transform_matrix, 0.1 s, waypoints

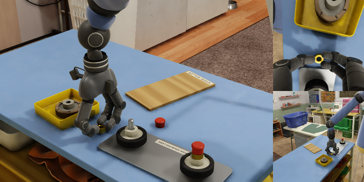R 614 -222 11, 0 0 -100, 98 17 0, 15, tips 0 -21 158, 15 17 160, -15 17 160. Base. Camera 21 -1044 654, 58 66 -47, 74 -67 -2
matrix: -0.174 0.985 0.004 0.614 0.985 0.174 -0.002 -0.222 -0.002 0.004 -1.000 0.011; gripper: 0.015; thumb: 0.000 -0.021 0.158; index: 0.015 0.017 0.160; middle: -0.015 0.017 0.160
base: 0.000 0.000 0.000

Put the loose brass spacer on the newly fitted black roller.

matrix: -0.174 0.985 0.013 0.616 0.985 0.174 0.001 -0.231 -0.001 0.013 -1.000 0.078; gripper: 0.001; thumb: 0.000 -0.017 0.156; index: 0.015 0.015 0.158; middle: -0.015 0.013 0.158
